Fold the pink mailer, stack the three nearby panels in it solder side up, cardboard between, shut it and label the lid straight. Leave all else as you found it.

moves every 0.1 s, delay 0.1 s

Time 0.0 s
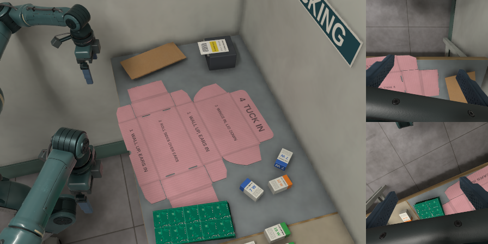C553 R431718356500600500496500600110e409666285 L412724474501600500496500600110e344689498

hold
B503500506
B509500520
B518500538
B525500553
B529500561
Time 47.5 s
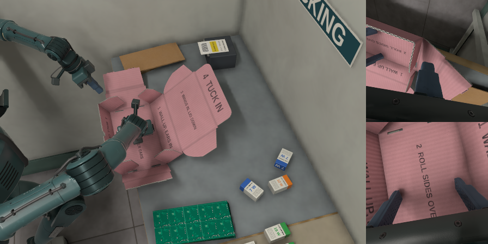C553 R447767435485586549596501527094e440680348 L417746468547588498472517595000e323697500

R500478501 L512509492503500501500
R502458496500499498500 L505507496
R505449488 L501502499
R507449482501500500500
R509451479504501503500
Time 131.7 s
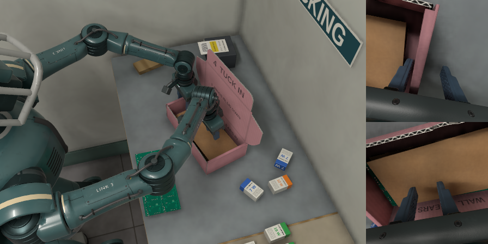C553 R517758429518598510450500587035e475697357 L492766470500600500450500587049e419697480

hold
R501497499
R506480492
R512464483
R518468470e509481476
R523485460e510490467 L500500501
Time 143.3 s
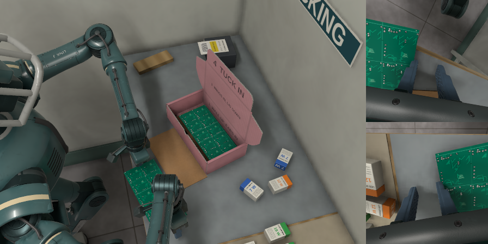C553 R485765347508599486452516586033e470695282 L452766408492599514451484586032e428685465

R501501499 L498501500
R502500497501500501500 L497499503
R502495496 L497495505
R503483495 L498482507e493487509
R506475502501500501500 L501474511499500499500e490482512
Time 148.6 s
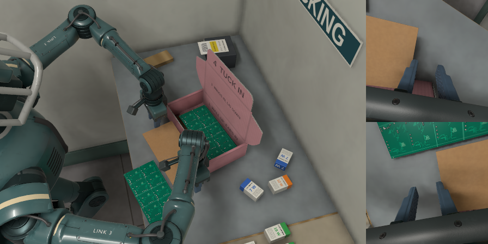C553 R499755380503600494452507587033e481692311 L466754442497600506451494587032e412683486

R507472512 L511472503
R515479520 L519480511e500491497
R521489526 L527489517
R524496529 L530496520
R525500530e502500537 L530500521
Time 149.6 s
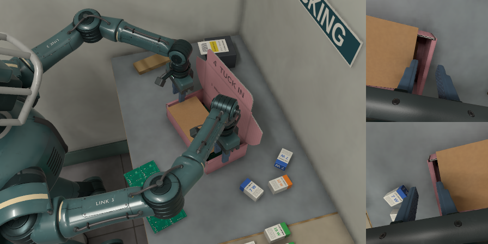C553 R522745400503600494452507587033e481689338 L488745463496600505450493587032e417683480

R513499521 L519499510
R503500512
L503498495
hold
R497500506 L503500495
R497509506 L503509495
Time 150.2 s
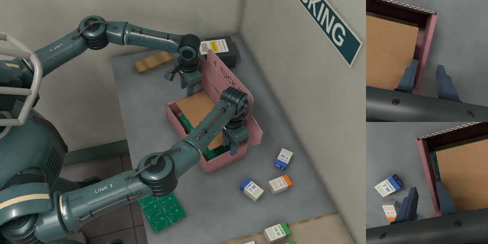C553 R528746405503600494452507587033e477691353 L494745468496600505450493587032e422686475

R497520505 L503519494
R497526505 L502526494
R497526505 L502526494
R497522506 L502522494e502508498
R497519506 L503518494
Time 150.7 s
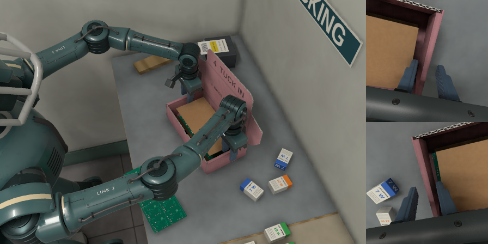C553 R528755405503600494452507587033e477696353 L494755468496600506450493587032e422691476

R497514505 L503513494
R497510505 L502510494
R498505503 L500504496
R499502501 L499501499
R500500499e501496495 L499500501
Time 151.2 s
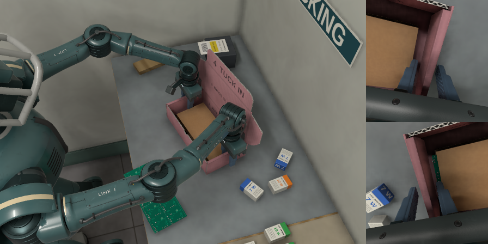C553 R528762405503600494452507587034e477700353 L494761468497600505450494587033e423693475

R502499497 L498500503
R502499497 L498500503
R501500498501500500500
hold
hold
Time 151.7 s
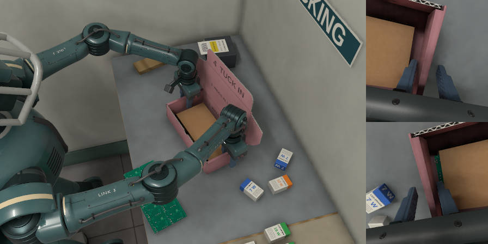C553 R529762404502600496451505587035e478699351 L493762469497600504451495587034e422693477

R500481500 L500482501
R500463500 L500465501
R500454500 L500455500
R497459499 L499460498
R486474493499500500500 L492475488501500500500e494482503
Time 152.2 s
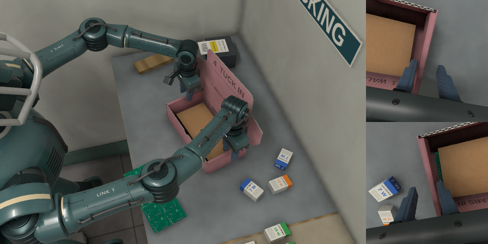C553 R529750404503600496451505587035e478693350 L493749469498600504451495587034e421688477

R474490486e508487463 L484490477e491486508
R468499481498500500500 L479497471501500501500e491490508
R461499478498500500500 L475498466501500501500e491490507
R455500473498500499500 L471498460501500501500e493489504
R457503464498501499500 L468499457501500501500e496490501
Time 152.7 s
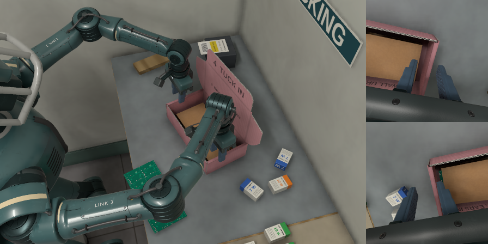C553 R515742397504600494451507587035e481686333 L485743457497600506451493587034e417681480

R463507457 L467502456501500502500
R471511452498500501500 L467508457501500502500
R477514449 L467513458501500501500
R480516447498500500500 L467515460501500501500e507498491
R480516446 L466516460502500501500e510498487
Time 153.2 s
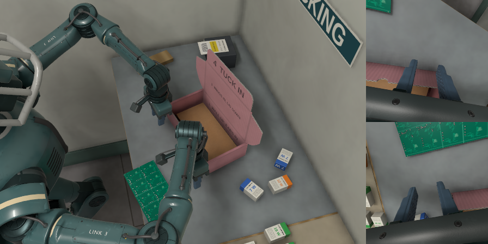C553 R498746374505599491451510587035e479687306 L468745434496600509451490587034e416677479

R480515447498500500500 L467516460502500501500e512499484
R480516449498500500500 L467517462e513501482
R484521459 L474521469501500501500e513506484
R489525472499500500500 L483525479e513512485
R494518486 L492518489500500501500
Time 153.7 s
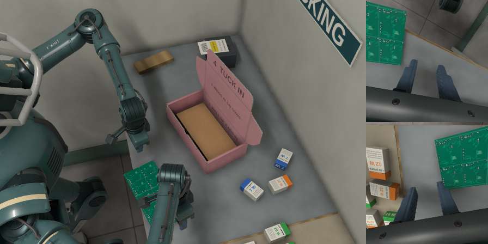C553 R488755347507599489452513587035e469692281 L452755414494599512451487586034e422678471

R498507496 L497507496
hold
hold
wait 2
L501500501
hold
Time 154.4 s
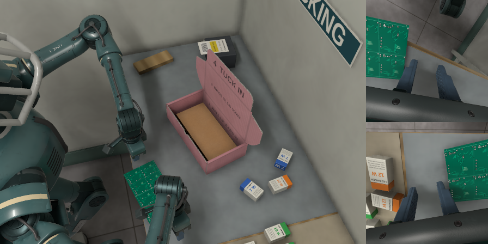C553 R486759344507599488451514586035e467693278 L450760411494599512451486586034e425680469

hold
hold
R500508501 L500508498500499500500
R500516502499499500500 L499516497
R500519502 L500518497
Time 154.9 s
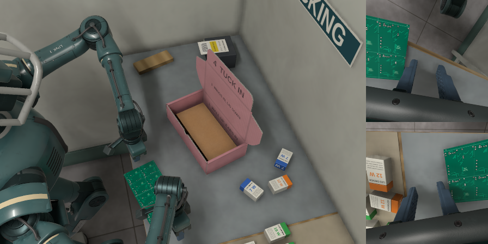C553 R486762344507599488451514586035e467694279 L450762411494599512451486586034e425681469

R499515502 L501515497
R497509504 L502510495
R496504507 L503504493
R495501508 L505500492
R496500507 L505499492
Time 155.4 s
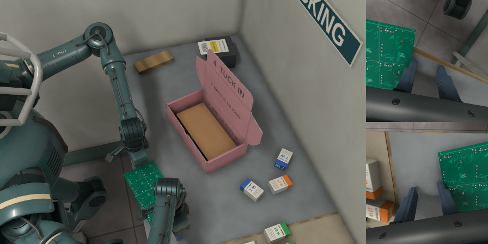C553 R485767346507599487451515586034e469696281 L451767408493599512451486586033e427685466

R496499506 L504499493499500500500
R497499506
hold
hold
R497494505 L503494495
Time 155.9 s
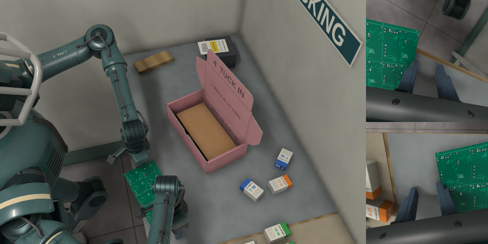C553 R485767347508599486451516586033e470696283 L451767408492599513450484585031e428686465

R497487505 L503487495
R497475505e498488498 L503474495e497484499
R497464505 L503464495
R498459507 L504458496
R501460511 L506459500498500499500
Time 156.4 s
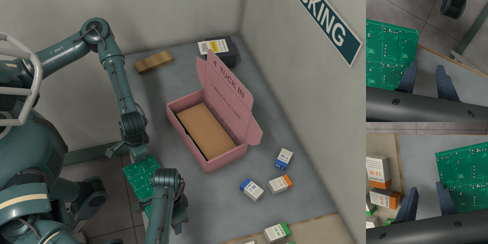C553 R485756347508599486452516586032e470692282 L451756408492599514451484585031e427680465

R509467522 L515467511
R517477533 L523478523
R523489541e518490536 L529488531
R525496544e518493541 L532495534
R525499546e516496542 L533499535
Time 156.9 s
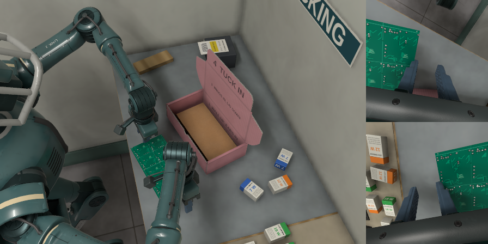C553 R494744359507599485452516586032e474686292 L460744420492599514451484585031e422675471

R526500547 L533500536
R526500547503499500500 L533500536e497506507
R525500547 L532500535e498506505
R525499547 L532500535498501498500e500507503
R525499547 L533500535e502507500
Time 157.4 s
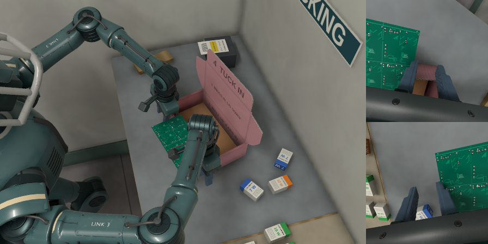C553 R509745380507599485452516586032e481686316 L475745442491599514451484585031e419678476

R525499547 L533500535e505507496
R524499547 L532500533
R522499544 L529499530
R519499540503499500500 L527499526
R514499533 L522499519
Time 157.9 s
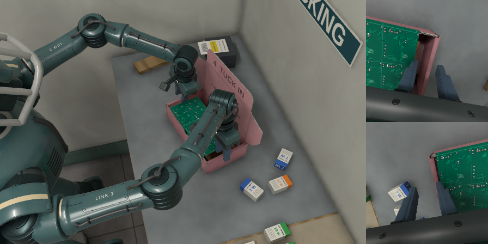C553 R523745401507599485453516586033e479688343 L490745463491599514451484586032e422683474

R505499522 L513499507
hold
L503498493
hold
hold
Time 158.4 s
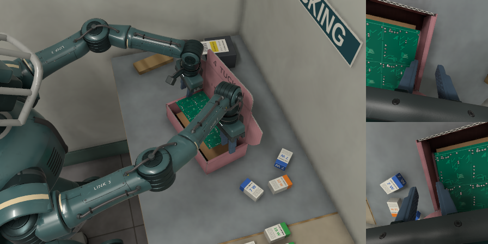C553 R527745406508599485453517587032e475690356 L493745468492599514451484586032e424686472

hold
R496513506 L504511492
R496526506 L503525492
R496532506 L503531492
R495528507 L503527492e503510497
R495521507 L503520492e502507497
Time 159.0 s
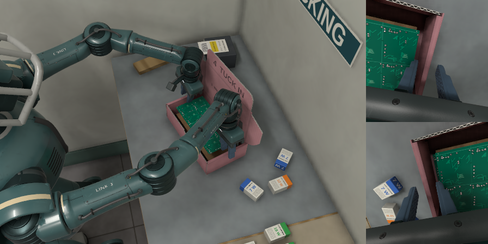C553 R527754406508599485453517587033e476695355 L494754468492599514451484586032e425690472

R495514507 L503513493
R497506505 L501506495
R498502502 L500501498
R499500500 L499501500
R500497498 L498499502
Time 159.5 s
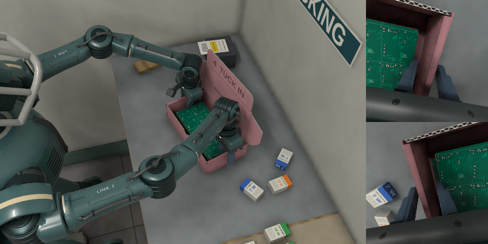C553 R527760405508599486453516587034e476698355 L493760468492599513451485586033e425692472

R501482499e502487496 L498484502e498499505
R501467499 L500468501e496483502
R500458499 L500459501
R499461500 L500461501
R500477500 L500477501
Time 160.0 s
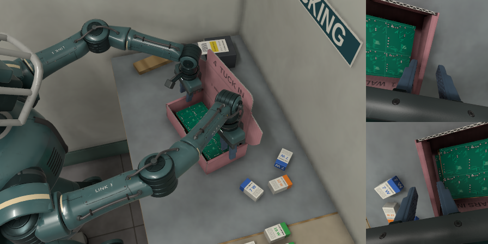C553 R527749404507599488452514586035e477691353 L493749468493599512451486586034e423686474

R500492500 L500491500
hold
hold
R505487499508491496530 L502485505500510491530
R509472498516481491500 L504470509500519481500
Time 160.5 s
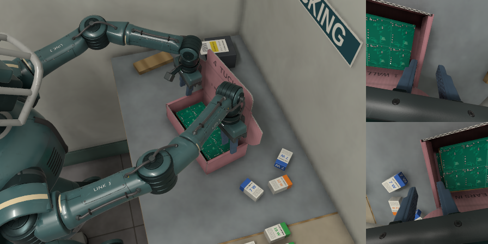C553 R527743404507599488452514586035e476688353 L493743468493599512451486586034e423684473

R509462496520476488500 L504459510499523476500
R508461498521475487500 L504459508499524475500e459485535
R513461502521476488500 L509460511499524476500e462491529
R517462506520477489500 L515461512499523477500
R525474514514484492500 L525473514499516484500
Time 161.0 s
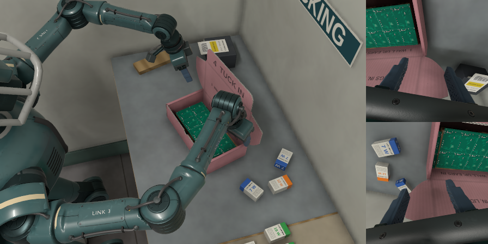C553 R532724404524593528422501563065e481683326 L495724473536593506486499599064e403676491

R531489520506493496500 L534489516500507493500
R524499518 L528500511500502498500
hold
L501499500
hold
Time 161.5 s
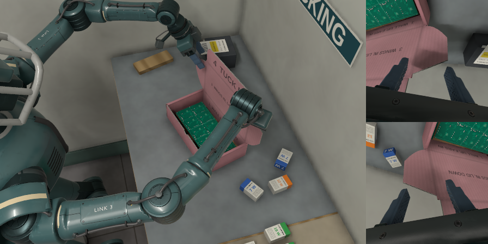C553 R544717411525587543414500551065e481684333 L507717480550586499502500600064e405679490

R501501500500500500500
hold
R502504502 L502504499
R507515508 L509516498
R508522511501501500500 L511523497500498501500
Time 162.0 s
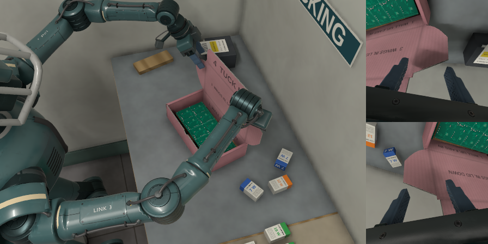C553 R544717411526586543414500551065e481685333 L507717479551586500501500600064e406679490

R503519507501505499500 L504517497500493500500e502502498
R498510501501510499500e501500490 L496507495500489498500e496494501
R495504498501514499500 L493502497501485498500
R496503497502517498500 L495502498500483498500
R496503498502518498500 L497503498500483497500
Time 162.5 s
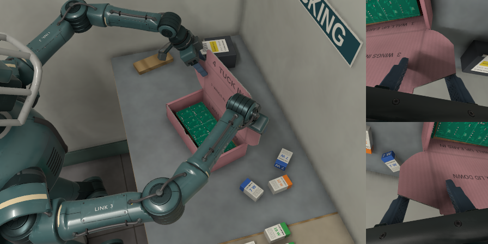C553 R545725414532586541421500562065e481687333 L509724478551585507487499599064e407679489

R496504498502518498500 L497504497501483497500
R496504499502518497500 L497505496501482497500
R496506500503518497500 L498506495501482496500
R494507500503517496500 L497508494502483495500
R492508501504516494500 L497509491503484494500e507494491
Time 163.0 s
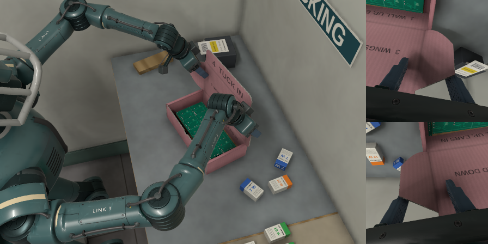C553 R542726413548582531445501583065e481685330 L507724476552582526456499590064e408676487

R490509503505515492500e499496499 L497510489504486493500e509494490
R488510505505512490500 L497510486505489491500
R484512508505507489500 L497512482506493490500
R481513510506500488500 L497513477506501489500
R479513512506489488500 L498513474507512490500
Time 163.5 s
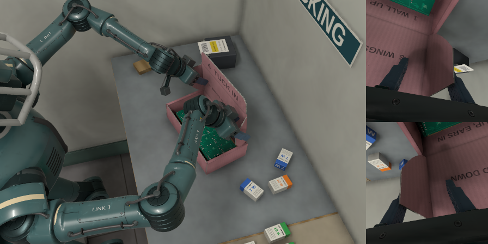C553 R535730414566571524465500594065e481684329 L505728470555571544437500578065e412674483

R481511511504484490500 L498511478506516492500
R489506507502489495500 L499506487503510496500
hold
hold
hold
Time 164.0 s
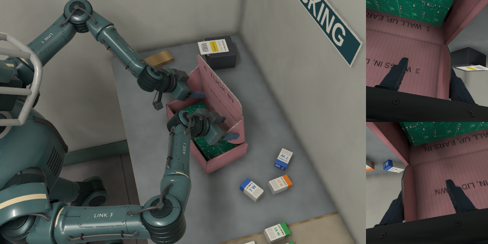C553 R528734418570560540451500587065e482687324 L504733461569560540451499587065e411676485

R501503492502500496460 L495502504502500496460e496500504
R502505486504500492460 L489504508504500492460e492502508
R502503486503500494460 L490503509503500494460
R503500491501500498460 L494501508501500498460
R504499493500500500460 L496500508500500500460
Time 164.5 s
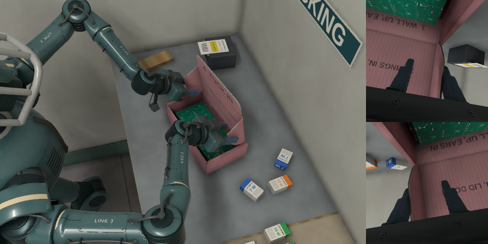C553 R529735414574553542451500587046e482690318 L501734464573554542451500587041e408677487

R504500493500500500463 L496500507500500500467
R503500495 L497500505
R501501496501500499500 L498501503501500499500
R498505496504500493500e500508496 L496504500504500494500
R494509496506500487500e500515492 L493508496507500488500
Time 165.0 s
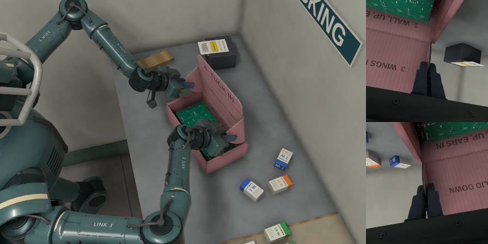C553 R530735411574552542450500587003e481690315 L499734467574553542451500587002e405678490

R493511496508500485500 L492511495508500485500
R492512496508500485500 L492511495508500485500
R493513496508501485500 L493512495508500485500
R493513497507500486500 L494511495508500486500
R495509498504500491500 L496508496505501492500
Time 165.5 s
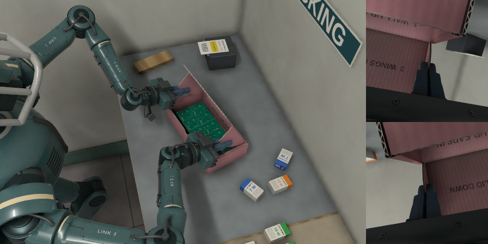C553 R527739408584523548451499587002e481703311 L495739465584524548450500587002e409688490

hold
hold
L500501499499500501500
hold
L497500497499500501540
L485498491500501501540
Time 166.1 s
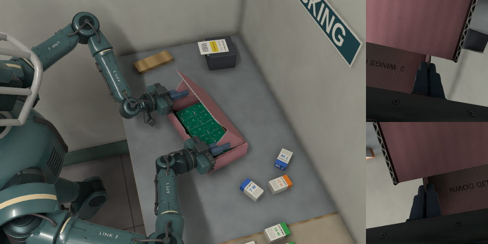C553 R526741408586514549451499587002e481707311 L494740465586515549450500587002e410692489

L473492484499502502540
L477475489498508508540e477474514
L488460496497515515540e457454522
L498451502497520519540e443447522
L504450505496522521500e442450514
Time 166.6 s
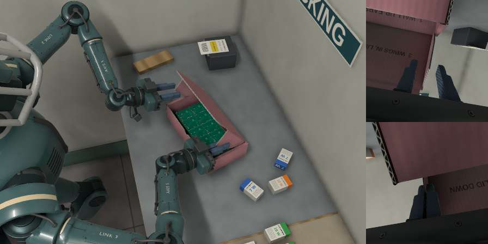C553 R526741408586514549450499587002e481707311 L486731460589526538461497592038e400682494

L506455505497520518500e455458504
L505463503497517514500e470465495
L504470502498514513500e480472492
L504471502500514513500e489481493
L508473500505515513500e501488493
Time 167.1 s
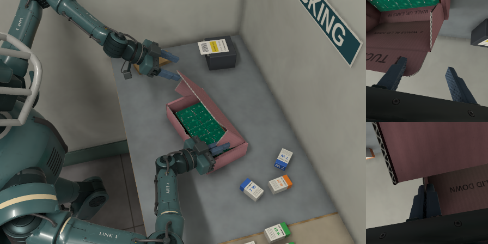C553 R526741408586514549450499587002e481707311 L487709462583555507495495600069e379661496

L511476498510518515500e514495492
L513484494516520517500e526496488
L515491491521521516500e534493481
L517496488525522515500e538490473
L519498489527522515500e539490468
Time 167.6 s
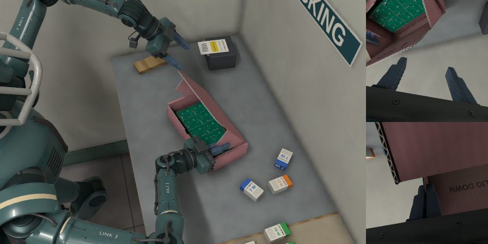C553 R526741408586514549451500587002e481707311 L493698460565576497530477593069e388656490

L520497490528521514500e540491464
L520496491528521514500e538494461
L520499487525519513500e536498459
L523503479520516510500e535502458
L521510473513510507500e529505462
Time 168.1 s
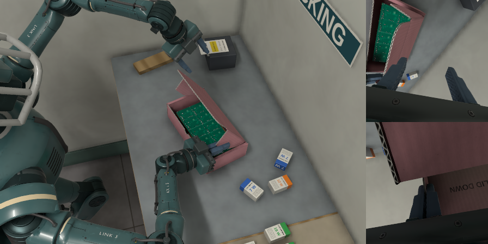C553 R526741408586514549451500587002e481707311 L504696454545588517569454556069e409653471

L513515471506504503500
L501519474
L489522481499500501500
L484527488497500505500
L488532494493500511500
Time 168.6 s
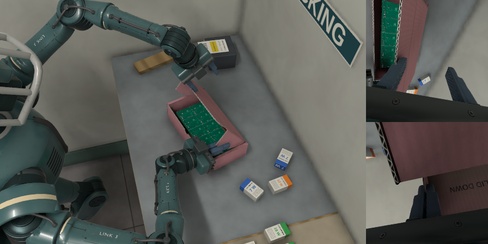C553 R526741408586514549451500587002e481707311 L508704441540589523577454544069e418655460

L492539496491500517500
L497543498490500519500e519530494
L501540500491500517500e521531489
L506533503492500515500e522534482
L508528504492500514500e524536474
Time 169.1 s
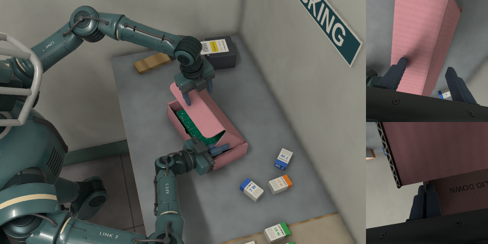C553 R526742408586514549451500587002e480708311 L504721439514599509586483548068e425666458

L506520504495500509500e517527480
L503510502498500503500
L502504502
hold
hold
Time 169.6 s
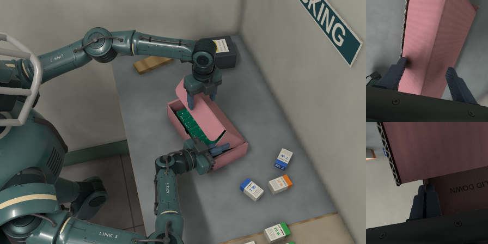C553 R526741408586515549451500587002e481707311 L506728440500600500587500549070e432677450

R500500501499500500514
hold
hold
hold
hold
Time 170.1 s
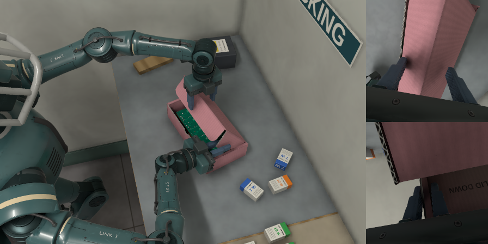C553 R526741408586515549451500587016e481707311 L506728440500600500587500549070e432677450

hold
R499501499
R487499493e499497493
R473496485e498495486
R466494480e496498482
R467494479e495500481 L501503501
R477495472e492498474 L498510499
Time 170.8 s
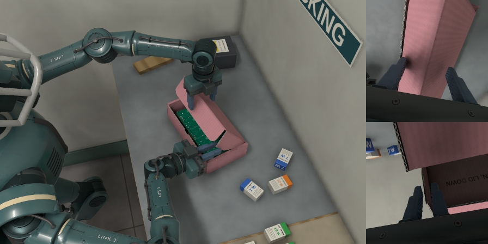C553 R516740403586516549450500587016e480706306 L506728440500600500587500549070e432677450

R491497464500500501500e488493463 L494519497
R509493459496501508500 L493524497500500500500
R520488459491501517500 L493525497
R523484459488500521500 L494525498
R522483461489500521500e476466466 L493525497
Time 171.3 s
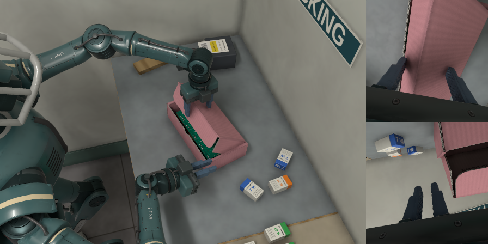C553 R514736384584528547451500587016e473699287 L503736438500600500587500549070e430678456

R515489475493500515500 L491527497
R506497491 L490526496
R501502499 L488522495e498502507
L487517495
L488512495
